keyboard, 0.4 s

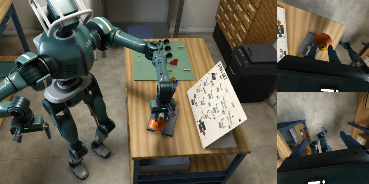R -406 917 561, 0 100 -1, -98 -1 -19, 110. L 145 968 715, 0 100 -1, -99 0 -15, 35. Base. Camera 1182, 3 74 67, 100 -4 0

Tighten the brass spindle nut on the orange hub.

L> a1 f1 q45 j1
